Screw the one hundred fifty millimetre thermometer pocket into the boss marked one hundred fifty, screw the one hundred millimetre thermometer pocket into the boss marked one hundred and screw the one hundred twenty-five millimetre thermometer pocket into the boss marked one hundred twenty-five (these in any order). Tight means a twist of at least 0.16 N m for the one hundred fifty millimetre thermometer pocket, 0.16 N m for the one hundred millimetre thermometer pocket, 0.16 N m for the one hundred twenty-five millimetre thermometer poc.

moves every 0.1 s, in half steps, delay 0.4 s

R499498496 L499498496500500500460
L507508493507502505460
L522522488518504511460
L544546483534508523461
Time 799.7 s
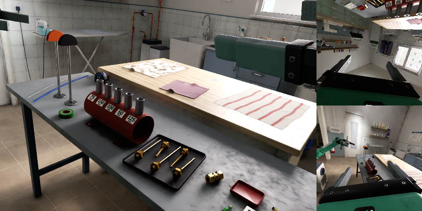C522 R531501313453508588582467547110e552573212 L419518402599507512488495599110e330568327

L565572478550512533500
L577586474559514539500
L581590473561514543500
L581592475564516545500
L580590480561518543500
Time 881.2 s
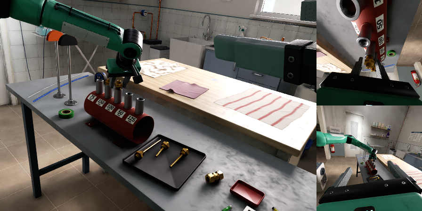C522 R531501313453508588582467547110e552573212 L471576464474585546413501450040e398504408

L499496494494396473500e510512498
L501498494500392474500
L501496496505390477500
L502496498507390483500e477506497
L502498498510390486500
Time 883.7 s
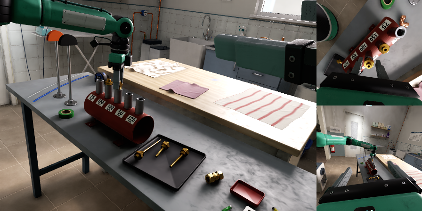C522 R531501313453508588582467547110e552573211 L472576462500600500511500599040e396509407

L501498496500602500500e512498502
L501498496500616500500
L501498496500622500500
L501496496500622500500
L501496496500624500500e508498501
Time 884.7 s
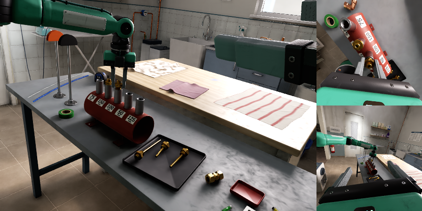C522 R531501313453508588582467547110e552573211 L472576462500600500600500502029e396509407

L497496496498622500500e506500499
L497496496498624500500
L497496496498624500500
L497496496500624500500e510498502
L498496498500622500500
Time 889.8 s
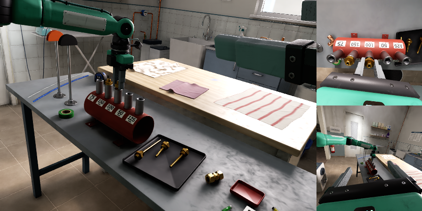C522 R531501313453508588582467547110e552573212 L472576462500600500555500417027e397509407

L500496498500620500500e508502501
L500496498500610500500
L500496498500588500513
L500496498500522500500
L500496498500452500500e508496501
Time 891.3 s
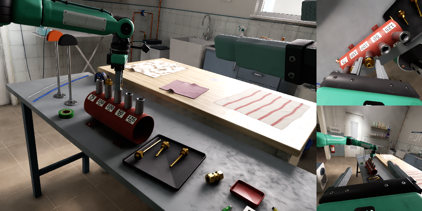C522 R531501313453508588582467547110e552573212 L472576462500600500514500401040e397509407

L499496496500376500500
L499496496500376500500e508502501
L500498498502378500500
L500496498502378500500
L499498496500378500500e506498499
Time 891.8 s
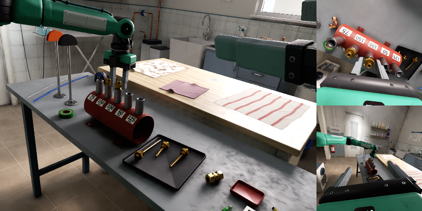C522 R531501313453508588582467547110e552573211 L472576462500600500595501469040e397509407

L499498496500378500500
L499496496502390500500
L499496496502408500500
L500496498500444500500
L500498498500478500500
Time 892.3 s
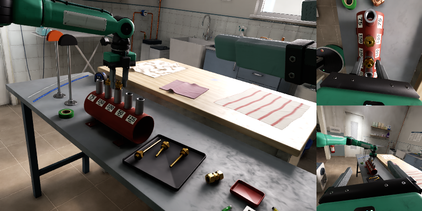C522 R531501313453508588582467547110e552573211 L472576462500600500569500572040e397509407

hold
hold
L499496496500538500461
L499496496500576500500e508496501
L501496496500602500500
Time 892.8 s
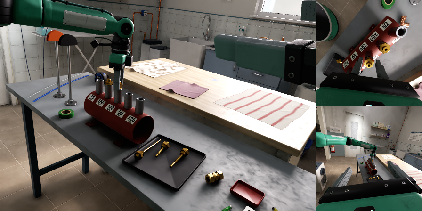C522 R531501313453508588582467547110e552573211 L472576462500600500510500599040e397509407

L502496498500614500500
L502496498500620498500e504500499
L502496498500624498500
L500496498500624500500
L500496498500624500500e508498501
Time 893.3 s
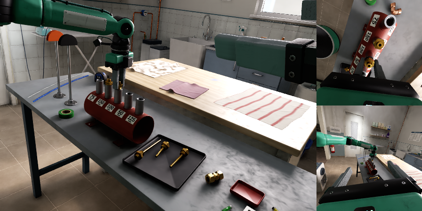C522 R531501313453508588582467547110e551572211 L472576462500600500553500585028e397509407

L500494498500622500500
L500494498500622500500
L500494498500624500500
L499494496500624500500e510498502
L499494496500622500500
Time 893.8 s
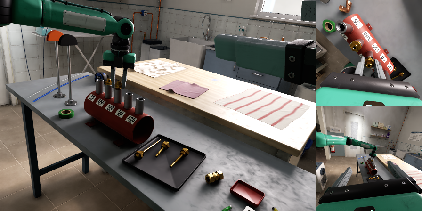C522 R531501313453508588582467547110e552573211 L472576462500600500599500490028e397509407

L500494498500624500500
L500494498500624500500
L500494498500622500500e508498501
L500494498500622500500
L500494498500622500500
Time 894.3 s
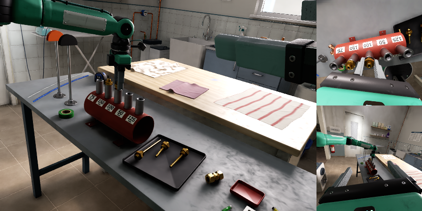C522 R531501313453508588582467547110e551572211 L472576462500600500535500406028e397509407

L500494498500610500500e508496501
L500494498500586500511
L500494498500520500500
L501494496500452500500
L499498496500406500500
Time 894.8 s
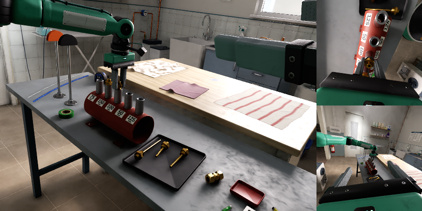C522 R531501313453508588582467547110e552573211 L472576462500600500431500427028e396509407

L499498496500386500500
L498498498500378500500e510498502
L499496496500378502500
L499496496502376502500
L499498496502376500500
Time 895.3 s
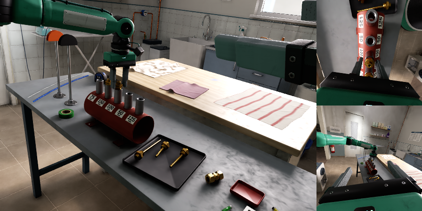C522 R531501313453508588582467547110e552573211 L472576462500600500431500428039e397509407

L500498498500378500500e506498499
L500496498500378500500
L500496498500376500500
L499496496500378500500
L497498496500378500500e504498499
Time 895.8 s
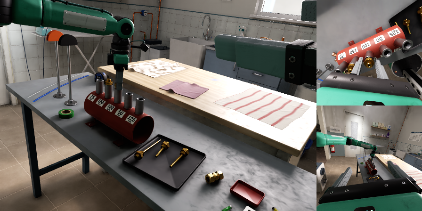C522 R531501313452508588582467547110e551572211 L472576462500600501534501406039e396509407

L499496496502376500500
L499496496502376500500
L501496496500378500500e510502500
L500498498500376500500
L500498498500380500500
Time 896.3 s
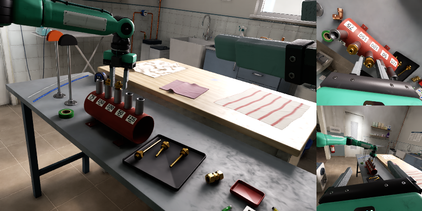C522 R531501313453508588582467547110e552573211 L472576462500600500599500490039e397509407

L497498496502390500500e504500501
L499496496502408500500
L499496496500444500500
L499496496500480500500
hold
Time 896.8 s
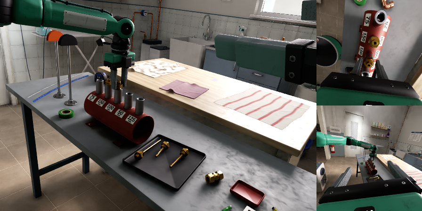C522 R531501313453508588582467547110e551572211 L472576462500600500553500585039e397509407

hold
L500498498500534500461
L500500498500570500500
L500500498500598500500e512500502
L500500498500614500500
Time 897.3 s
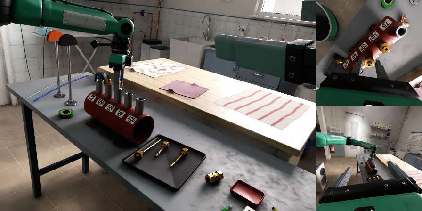C522 R531501313453508588582467547110e552573211 L472576462500600500512500599039e396509407

L500498498500624500500
L500498498500624500500e506500501
L500498498500624500500
L500498498500622500500
L500498498498622500500e510500500
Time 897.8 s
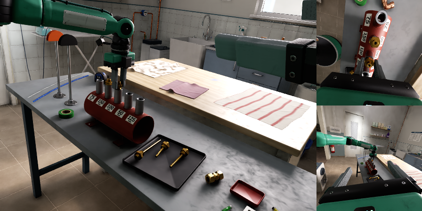C522 R531501313453508588582467547110e551572211 L472576462500600500569500572029e397509407

L500498498498624500500
L502498498500624500500
L502498498500622498500e504500499
L502498498500624498500
L500498498500624500500
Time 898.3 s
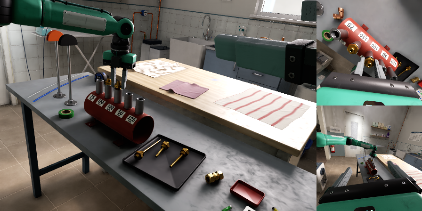C522 R531501313452508588582467547110e552573212 L472576462500600500595500469029e397509407

L500498498500624500500
L502498498498622500500e512500500
L502498498498622500500
L502498498500620500500
L502496498500610500500e508498501
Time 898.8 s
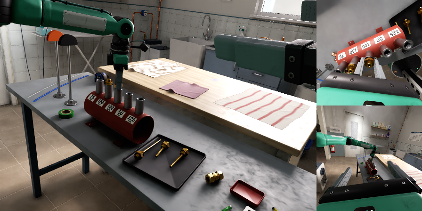C522 R531501313453508588582467547110e552573212 L472576462500600500513500401029e397509407

L500496498500588500510
L500496498500522500500
L500498498500452500500
L499498496500404500500
L499496496500386500500e508500501
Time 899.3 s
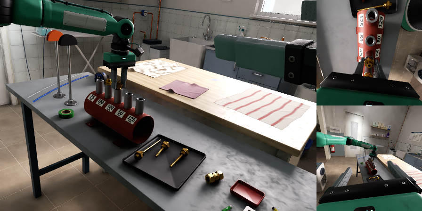C522 R531501313453508588582467547110e551572211 L472576462500600500419500441029e397509407

L499496496502378500500
L500496498502378500500
L499498496500376500500e510498502
L500496498500376500500
L500496498500376500500
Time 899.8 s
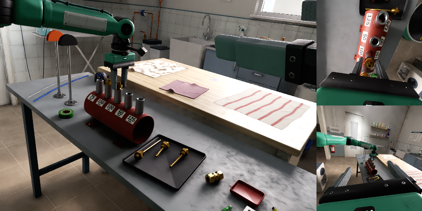C522 R531501313453508588582467547110e551572211 L472577462500600500449500414039e397509407

L499498496500378500500
L499498496500378500500e510500502
L499496496500378500500
L499496496500378500500
L499498496500376502500e510502500
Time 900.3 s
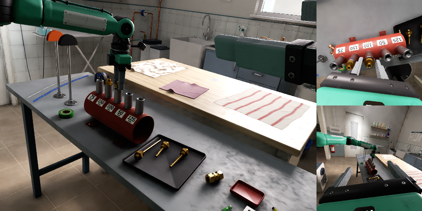C522 R531501313453508588582467547110e551572211 L472576462500600500555500417039e397509407

L500496498500376502500
L500496498502376500500
L497498496502376500500e507500503
L499496496502380500500
L500494498500390500500
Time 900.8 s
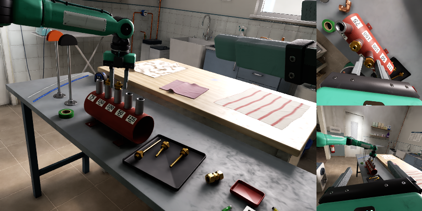C522 R531501313453508588582467547110e551572211 L472577462500600500599500513039e397509407

L499496496500408500500
L499498496500444500500
L499498496
hold
L500498498500500500500
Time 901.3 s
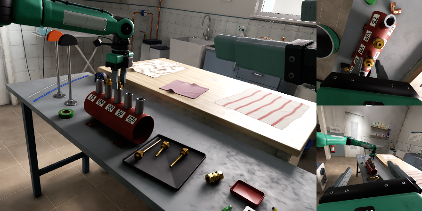C522 R531501313453508588582467547110e552573212 L472576462500600500535500594039e397509407

hold
L499496496
L499496496502506500461
L499496496502536500500e506496501
L500496498502570500500
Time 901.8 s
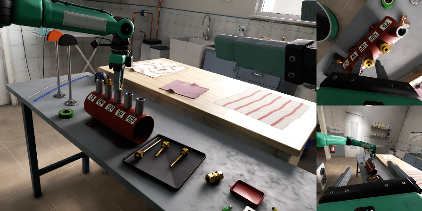C522 R531501313453508588582467547110e552573212 L472576462500600500511500599039e397510407

L500496498500598500500
L500496498500614500500e508498501
L500496498500622500500
L500496498500624500500
L500496498500624500500e508502501
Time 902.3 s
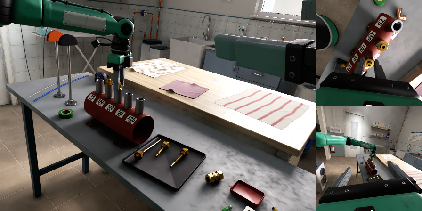C522 R531501313453508588582467547110e552572211 L472576462500600500535500594030e397509407

L500496498500622500500
L502496498500622500500
L502496498500624500500e508498501
L502496498500624500500
L502496498500624500500
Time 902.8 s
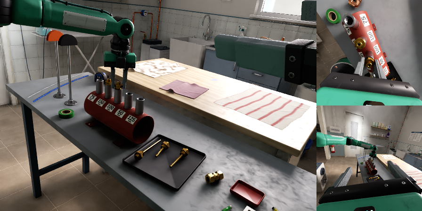C522 R531501313453508588582467547110e552573211 L472577462500600500599500512030e397509407

L502494498500624500500e508500501
L502494498500622500500
L502494498498622500500
L502494498498624500500e508498499
L502494498500624500500
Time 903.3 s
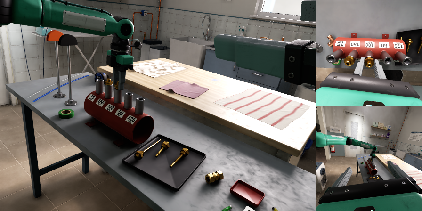C522 R531501313452508588582467547110e552573212 L472577462500600501555501417030e396509407

L502494498500622500500
L501494496500610500500
L501494496500586500510e510498502
L501494496500522500509
L499496496500452500500
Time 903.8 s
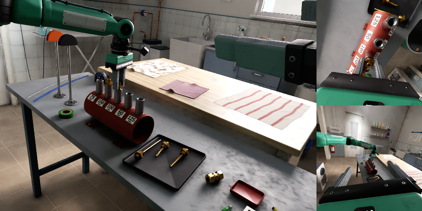C522 R531501313453508588582467547110e552573211 L472577462500600500449500414030e397509407

L498498498500406500500
L498498498500386500500e508502501
L499498496500378500500
L499496496500376500500
L499496496500376500500e508498501
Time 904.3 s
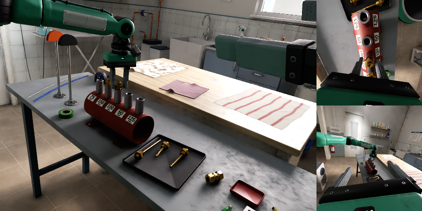C522 R531501313453508588582467547110e552573211 L472576462500600501419500442039e397509407

L499498496502376500500
L500496498502378500500
L500498498500378500500e510500500
L500498498500376500500
L499496496500376500500
